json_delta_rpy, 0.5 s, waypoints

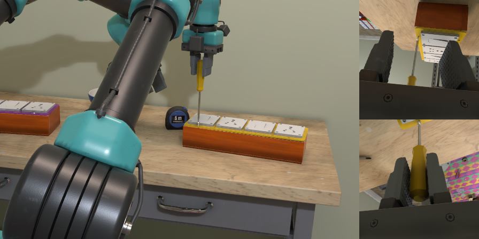R 770 20 217, 0 0 -100, 8 -100 0, 20. L 761 163 147, -4 -53 -85, 100 -2 -4, 57. Camera -400 -595 506, 82 48 -31, 51 -86 3

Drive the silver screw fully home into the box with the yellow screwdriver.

{"right": {"position": {"x": -0.3, "y": 0.7, "z": -3.3}, "rotation": {"roll": -0.4, "pitch": -0.2, "yaw": -2.1}, "grip": 0.00}, "left": {"position": {"x": 0.0, "y": -0.1, "z": 0.0}}}
